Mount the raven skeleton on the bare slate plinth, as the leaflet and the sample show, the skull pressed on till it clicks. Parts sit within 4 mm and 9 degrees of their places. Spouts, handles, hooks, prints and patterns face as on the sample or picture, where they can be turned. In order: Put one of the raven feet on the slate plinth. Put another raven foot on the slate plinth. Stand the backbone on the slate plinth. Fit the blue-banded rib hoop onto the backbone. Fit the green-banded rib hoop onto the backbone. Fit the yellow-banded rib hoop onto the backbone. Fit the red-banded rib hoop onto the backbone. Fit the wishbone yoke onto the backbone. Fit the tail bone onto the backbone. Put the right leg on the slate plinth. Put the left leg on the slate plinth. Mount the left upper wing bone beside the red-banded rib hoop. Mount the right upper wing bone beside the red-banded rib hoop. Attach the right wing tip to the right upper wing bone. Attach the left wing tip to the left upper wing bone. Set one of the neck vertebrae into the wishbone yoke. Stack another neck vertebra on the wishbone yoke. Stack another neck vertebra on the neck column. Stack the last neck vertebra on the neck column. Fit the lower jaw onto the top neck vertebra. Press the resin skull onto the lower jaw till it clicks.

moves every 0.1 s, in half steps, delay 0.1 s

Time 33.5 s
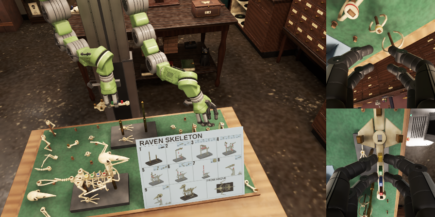C544 R431690457499600500486500599006t518489646i518511646m482511646r482489646e385649515 L546712445546588493545484588024t518520647i518480647m482480647r482520646e481673516

R566438490 L561510519480470494500e523500507
R550456493 L557510516481472495500e519496505
R529484498 L544508515485476495500
R512508500 L532504513488482496500
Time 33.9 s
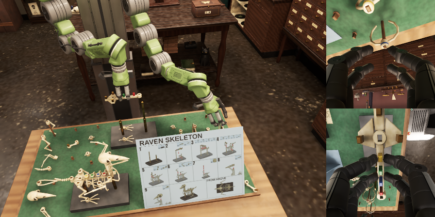C544 R446678454499600500486500599006t518489646i518511646m482511646r482489646e395637509 L560714448551585492524495597024t518520647i518480647m482480647r482520646e485674518

R499518503 L516500507
hold
hold
hold
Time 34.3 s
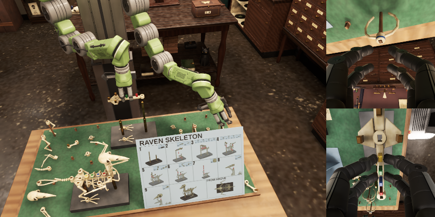C544 R448680454500600500486500599006t518489646i518511646m482511646r482489646e396639508 L565715450553584491517500599024t518520647i518480647m482480647r482520646e487674518

hold
hold
hold
R494498501 L495496503
hold
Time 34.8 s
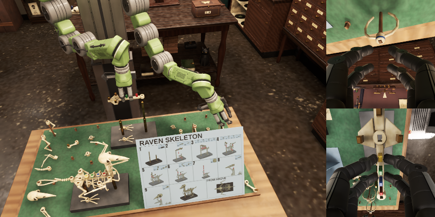C544 R448680454500600500486500599006t518489646i518511646m482511646r482489646e396639509 L565715450553584491517500599024t518520647i518480647m482480647r482520646e487674518

hold
hold
hold
R498502497
R498506489
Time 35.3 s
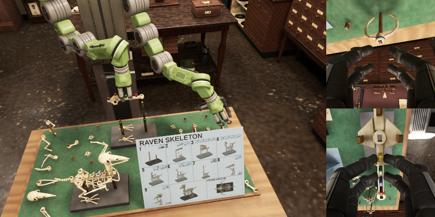C544 R447680454500600500486500599006t518489646i518511646m482511646r482489646e396639509 L564715450553584491517500599024t518520647i518480647m482480647r482520646e487674518

R499508487
R500508488
R499510494500500500500
R496512498
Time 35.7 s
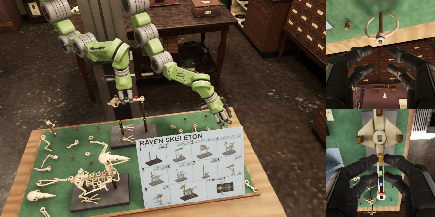C544 R448681452500600500486500599006t518489646i518511646m482511646r482489646e397639507 L564715450553584491517500599024t518520647i518480647m482480647r482520646e487674518

R495516503
R498518504
R498528504
R497538502
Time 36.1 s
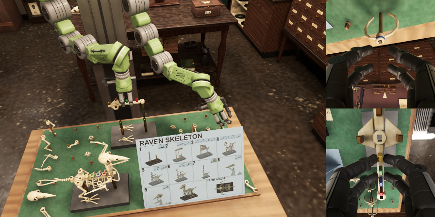C544 R448685451500600500486500599006t518489646i518511646m482511646r482489646e397642506 L564715450553584491517500599024t518520647i518480647m482480647r482520646e487674518

R498548501
R498546501
R498546504
R498544504
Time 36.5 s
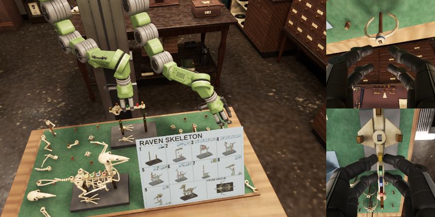C544 R448693451500600500486500599006t518489646i518511646m482511646r482489646e397647507 L564715450553584491517500599024t518520647i518480647m482480647r482520646e487674518

R498546504
R497544502
R498536504
R498524501
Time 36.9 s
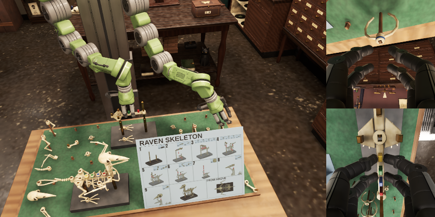C544 R448703451500600500486500599006t518489646i518511646m482511646r482489646e396653507 L564715450553584491517500599024t518520647i518480647m482480647r482520646e487674518

R498512501
hold
hold
hold
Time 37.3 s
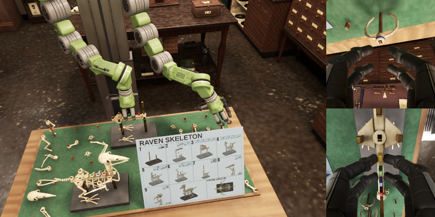C544 R448707451500600500486500599006t518489646i518511646m482511646r482489646e396655508 L564715450553584491517500599024t518520647i518480647m482480647r482520646e487674518

R498500504
R498506504i500473485m500473485r500526487
R498510501
R498510501
R498510501
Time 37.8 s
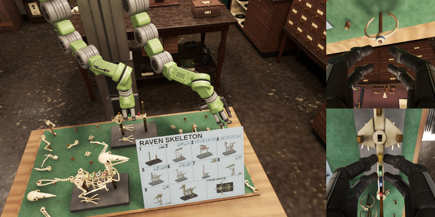C544 R448708451500600500486500599006t518489646i518511646m482511646r482489646e396656508 L564715450553584491517500599024t518520647i518480647m482480647r482520646e487674518

R498512504
R497512502
R498508501
hold
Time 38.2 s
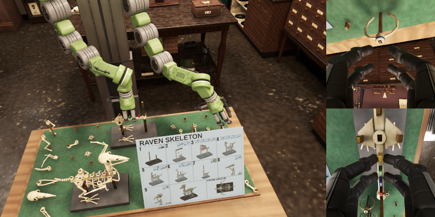C544 R448710451500600500486500599006t518489646i518511646m482511646r482489646e396657508 L564715450553584491517500599024t518520647i518480647m482480647r482520646e487674518

hold
hold
Rt500516492i500477487m500477488r500522488 L497508502499498498500
Rt500507497i500490496m500490496r500510496 L497518502
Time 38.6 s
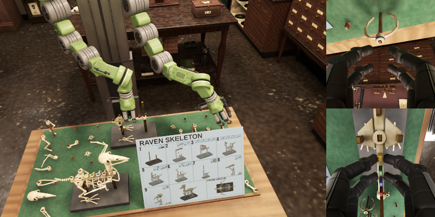C544 R448711451500600500486500599006t518489646i518511646m482511646r482489646e396657508 L564715450554584491517500599024t518520647i518480647m482480647r482520646e487674518

Rt500499500i500500501m500500501r500500501 L497524502
Rt500499500i500501500m500501500r500499500 L498520501
R498500504t500498500i500501500m500501500r500498500 L497512502
Rt500498500i500501499m500501499r500498499 L497504502
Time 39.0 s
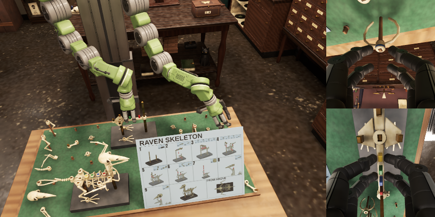C544 R448711451500600500486500599010t518487646i518513647m482513647r482487647e396657508 L564720450554584492516500599024t518520647i518480647m482480647r482520646e486675519

Rt500497499i500503499m500503499r500497499
Rt500497500 Lt500497500i500503500m500503500r500498500
Rt500498500m500502500r500498500 Lt500494500i500505500m500505500r500496500
Ri500502501m500502501r500498501 Li500505500m500505500r500496500
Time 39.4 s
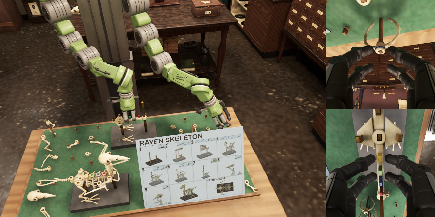C544 R448711451500600500486500599016t518484646i518516646m482516646r482485646e396658508 L564720450554584491516500599022t518518647i518480647m482481647r482519646e486675519

Lt500494500i500506500m500505500r500496500
Rt500499501 Lt500499499i500506499m500505500r500496500
Rr500499500 Lt500500499i500507499m500505500r500496500
Li500508499m500505500r500495500
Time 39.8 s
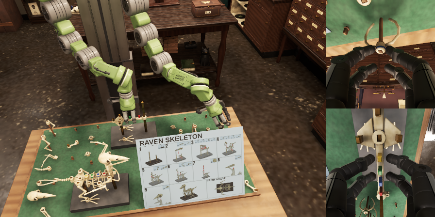C544 R448711451500600500486500599018t518483647i518517647m482517647r482483647e396658508 L564720450554584491516500599016t518515647i518483648m482487647r482515646e486675519

Lm500505500r500495500
Li500508499m500505500r500495500
L500500504502500499500t500499500i500508499m500505500r500495500
Li500509499r500495500
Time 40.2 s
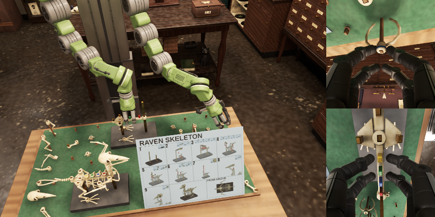C544 R448711451500600500486500599019t518483647i518517647m482517647r482483646e396658508 L564720449554584491516500599015t518516647i518485648m482493647r482509647e486675519

Li500510498
L500502504t500495498i500510495m500506497r500495497
Lt500487495i500521490m500517491r500484492
Lt500480491i500531483m500527484r500475485
Lt500479490i500533482m500529482r500472483
hold
L500494504
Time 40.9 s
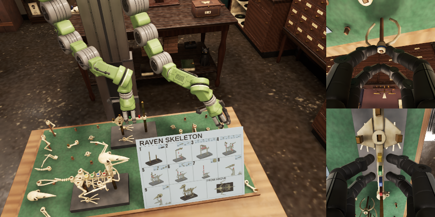C544 R448711451500600500486500599019t518483647i518517647m482517647r482483646e396658508 L564720449554584491516500599011t518514646i518487647m482496646r482506646e486675519

L500486504t500480490
L500476504
L500464504
L499454506
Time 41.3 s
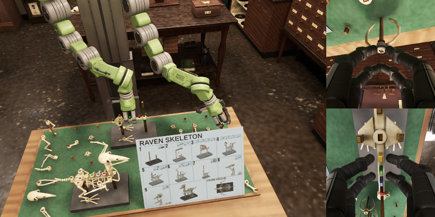C544 R448711451500600500486500599019t518483647i518517647m482517647r482483646e396658508 L564718450554584492516500599011t518514646i518487647m482496646r482506646e486675519

R496494505 L494450506
R497482502 L473454510t500483492i500528485m500524485r500476486
R494466501 L449458513t500489495i500520491m500516491r500484492
R478452499 L424456514t500490496i500518493m500514493r500486493
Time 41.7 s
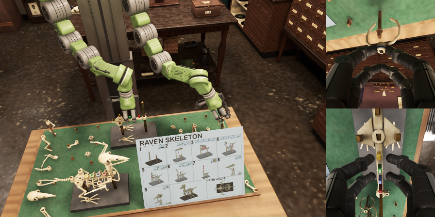C544 R448709451500600500486500599019t518483647i518517647m482517647r482483646e396657508 L561709451554584491516500599010t518514646i518488647m482496646r482506646e485674519

R457448499 L406448518t500487495i500521491m500517491r500483492
R425456500 L395444520t500485494i500524489m500520489r500480490
R398466499 L393444521t500483493i500526487m500523487r500478488
R385482501 L395446520t500481491i500529485m500525485r500475486
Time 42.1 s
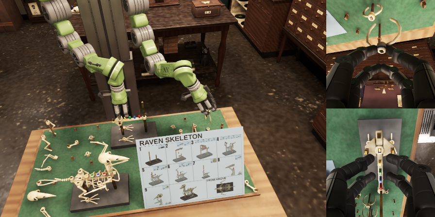C544 R437700450500600500486500599019t518483647i518517647m482517647r482482646e391654509 L542700454554583491516500599011t518515647i518488647m482496646r482506646e477678523

R384494499501500502500 L395448516t500479490i500531483m500528483r500473484
R382512500 L393456510
R385526501 L392462504
R386536502 L390466497
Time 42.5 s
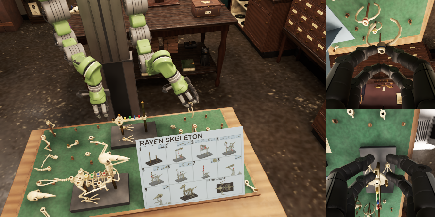C544 R414700450500600500487500599019t518483647i518517647m482517647r482482646e378656514 L521690457555583491516500599010t518514646i518488647m482496646r482506646e468678525

R386538502e451516528 L386468495e475490494
R386540502 L385470493
R389540503 L384470492
R392538504 L385470493
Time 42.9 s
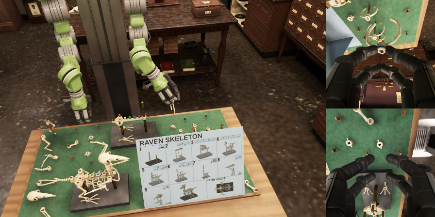C544 R391708450500600500486500599019t518483647i518517647m482517647r482482646e368660521 L499684455555583491516500599010t518514646i518488647m482496646r482506646e460676524

R402534504 L386470495
R425524504 L389470496499500503500
R450516503 L391472495
R477508500 L395478494
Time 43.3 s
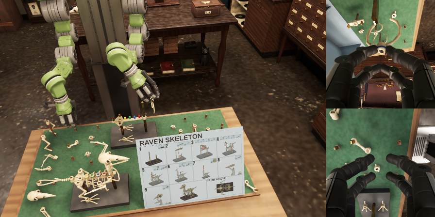C544 R373714450500600500486500599019t518483647i518517647m482517647r482482646e361664525 L476678453554584491516500599010t518514646i518488647m482496646r482506646e451665526

R494502501 L403492494
L425524497t500482491i500527486m500524485r500476486e473476498
L450556498t500484493i500524489m500521488r500479489e483508503
Re501498497 L475582501t500486494i500521490m500518490r500482490e495536508
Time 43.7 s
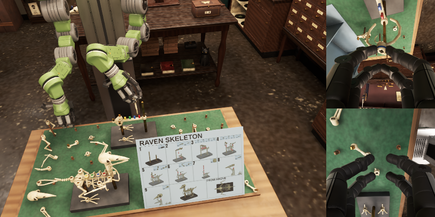C544 R371715450500600500486500599019t518483647i518517647m482517647r482482646e360664525 L458679452554584492516499599010t518514646i518488647m482496646r482506646e444655526

L492590503t500490496i500516494m500513494r500488494
L502574503t500489496i500517493m500514493r500486493
L502550503t500487495i500521491m500517491r500483492
L499526503t500490496i500516493m500513493r500487494
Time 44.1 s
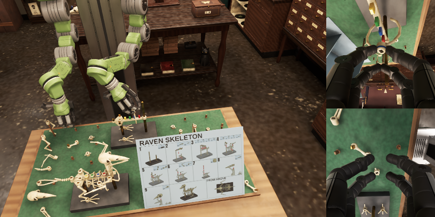C544 R371715450500600500486500599019t518483647i518517647m482517647r482482646e361664525 L456695452554584492516500599011t518515647i518487648m482496646r482507646e443663528

hold
hold
hold
hold
hold
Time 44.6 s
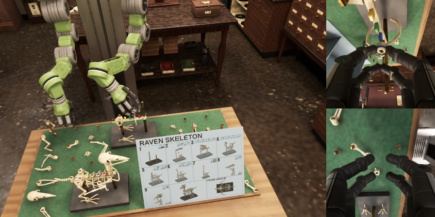C544 R371715450500600500487500599019t518483647i518517647m482517647r482482646e361664525 L455697452554584491516500599011t518515647i518487648m482496646r482507646e444666528

L504498502
R504500502 L506498501
L504498502
hold
hold
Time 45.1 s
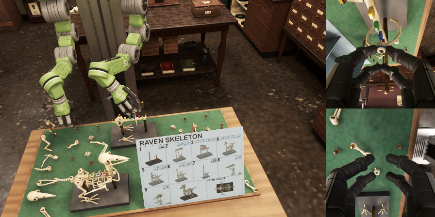C544 R372715450500600500486500599019t518483647i518517647m482517647r482482646e361664525 L456697452554584491516500599011t518515647i518487648m482496646r482507646e444666528

hold
L499500503500504500500
L501502502498508501500
L501502502498510501500
L499502503497510502500
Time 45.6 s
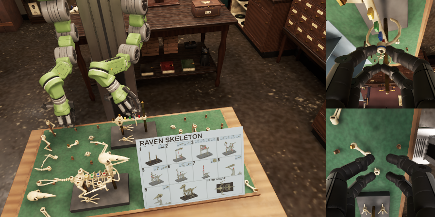C544 R372715450500600500487500599019t518483647i518517647m482517647r482482646e361664525 L456698451553584490519500598011t518515647i518487648m482496646r482507646e444666529

L499504503497510499500
L499504503497508499500
L501502502498508501500
L501504502498506501500
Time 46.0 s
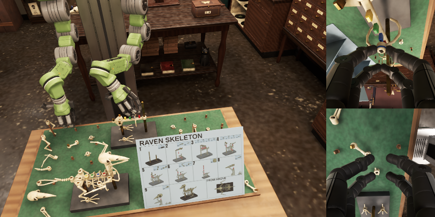C544 R372715450500600500487500599019t518483647i518517647m482517647r482482646e361664525 L456698451552584485525502597011t518515647i518487648m482496646r482507646e445669532

L501506502
L499510503
L501510502
L501512502
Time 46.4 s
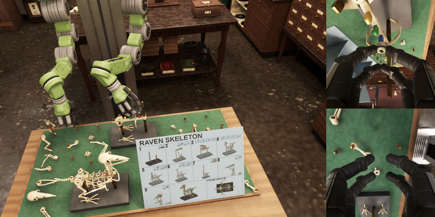C544 R372715450500600500487500599019t518483647i518517647m482517647r482482646e361664525 L456700451552584483528503596011t518515647i518487648m482496646r482507646e445670533

L501510502
L499512503
L501512502
L502510503
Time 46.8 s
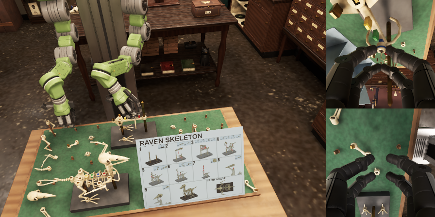C544 R372715450500600500487500599019t518483647i518517647m482517647r482482646e361664525 L456702451552584483528503596011t518515647i518487648m482496646r482507646e445672533

L502506503
hold
hold
Li501515494m500513494
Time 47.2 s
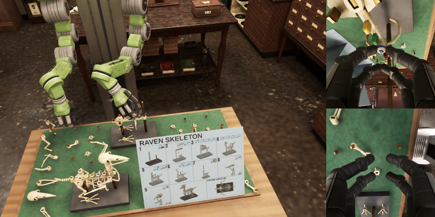C544 R372715450500600500487500599019t518483647i518517647m482517647r482482646e361664525 L456704451552584483528503596011t518515647i518487648m482496646r482507646e445672533

Lt500495498i500507497m500506497r500494497
Lt500501500i500500501m500499500r500500501
Li500499500r500501500
Lt500502500i500499500m500499500r500502500
Lt500502500i500499499m500499499r500502499
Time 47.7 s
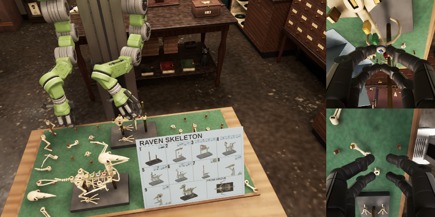C544 R372715450500600500487500599019t518483647i518517647m482517647r482482646e361664525 L456704451552584483528503596015t518516647i518485649m482494647r482508647e445672533

Lt500503500i500497500m500497500r500503500
Lt500506500i500492499m500488500r500511500
Lt500504500i500494499m500487500
Lt500501500i500497499m500490500
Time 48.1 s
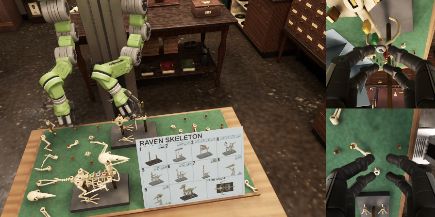C544 R372715450500600500487500599019t518483647i518517647m482517647r482482646e361664525 L456704451552584483528503596024t518521647i518481648m482487646r482514646e445672533

Lt500498500i500500499r500506501
L501490502r500505501
L502474503r500505501
L502448503
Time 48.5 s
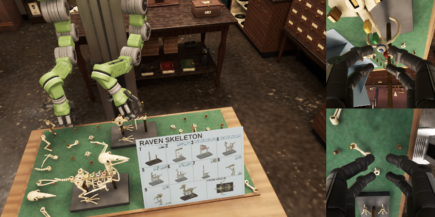C544 R372715450500600500487500599019t518483647i518517647m482517647r482482646e361664525 L455702451551584483528503596024t518520647i518480647m482480646r482519646e445671533

L504422502r500504501
L504410502500502500500
L506414501
L513434499504508502500
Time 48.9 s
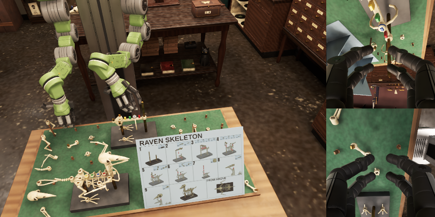C544 R371715450500600500487500599019t518483647i518517647m482517647r482482646e361664525 L455688451551584482529503596024t518520647i518480647m482480646r482520646e444666531

L522454498508514502500
L529468498512522504500r500499500
L535470495515530505500r500498499
Re501502497 L536468494516534507500e521468496
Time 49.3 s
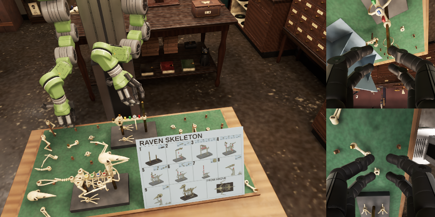C544 R372715450500600500486500599019t518483647i518517647m482517647r482482646e361664525 L460679450547586482540498592024t518520647i518480647m482480646r482522647e446659530

L537466496516534507500r500498500e519472493
L537466496513534506500r500499500
L537468496513534506500
L539468495513536506500e521482485
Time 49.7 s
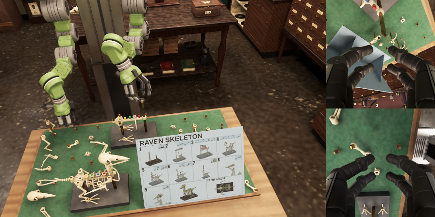C544 R372715450500600500487500599019t518483647i518517647m482517647r482482646e361664525 L467673449538590481561491579024t518520647i518480647m482480646r482520647e450654529

L539472495513536506500e522486482
L535490495510536505500e521494489
L530512495510536505500
L529532498510536505500
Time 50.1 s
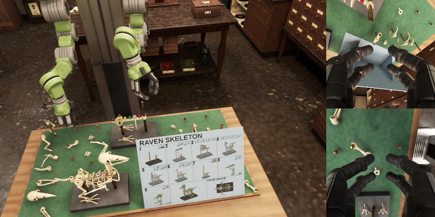C544 R372715450500600500487500599019t518483647i518517647m482517647r482482646e361664525 L474670447529594480579488560024t518520647i518480647m482480646r482520647e455650526

R499498503 L528536499508536505500
L527538498506536506500
L527540498506536506500
L527540498506538506500
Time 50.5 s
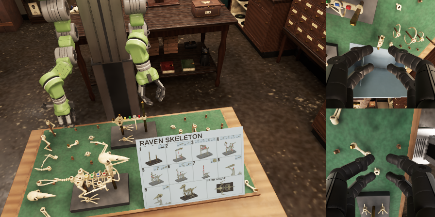C544 R372715450500600500487500599019t518483647i518517647m482517647r482482646e361664525 L480677446520596480592489537024t518520647i518480647m482480646r482520647e459654526

L527540498506538506500
L527538498504538507500
L527538498503536505500
L527538498503536505500
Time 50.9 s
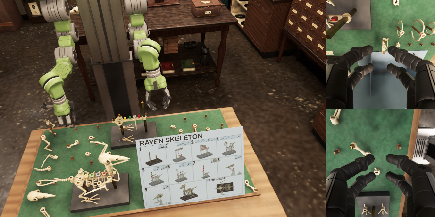C544 R372715450500600500487500599019t518483647i518517647m482517647r482482646e361664525 L485686445510597479599492510024t518520647i518480647m482480646r482520647e463657527

L527538498501538506500
L527538498500538507500
L527538498499538506500
L527540498498536504500
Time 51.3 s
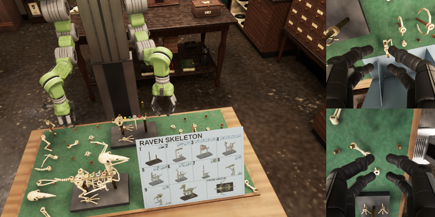C544 R372715450499600500487500599019t518483647i518517647m482517647r482482646e361664525 L491694444500598479599496484024t518520647i518480647m482480646r482520647e467659526

L527540498498536504500
L526538496497538507500
L526538496497538507500
L527538498496536505500
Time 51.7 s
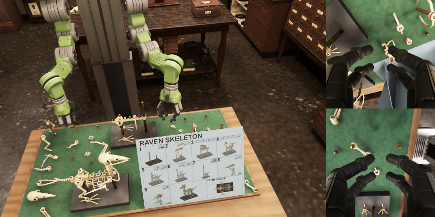C544 R372715450499600500487500599019t518483647i518517647m482517647r482482646e361664525 L496702443490597479591500458024t518520647i518480647m482480646r482520647e471661525

L527538498493536504500
L527538498493536504500
L527538498491536505500
L524538497491536505500
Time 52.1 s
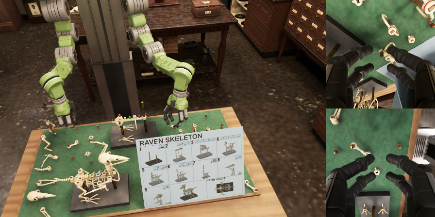C544 R372715450499600500487500599019t518483647i518517647m482517647r482482646e361664525 L501711442481596480577501436024t518520647i518480647m482480646r482520647e476662523

L524536497491534505500
L521528499493526504500
L514520500495518503500
L507510500496510500500
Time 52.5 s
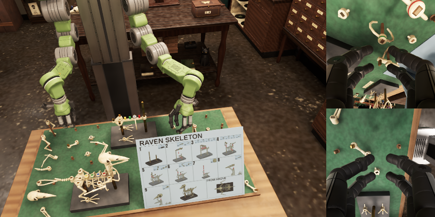C544 R372715450499600500487500599019t518483647i518517647m482517647r482482646e361664525 L506718441473594480561500421024t518520647i518480647m482480646r482520647e482661520

hold
L497498502500502500500
hold
hold
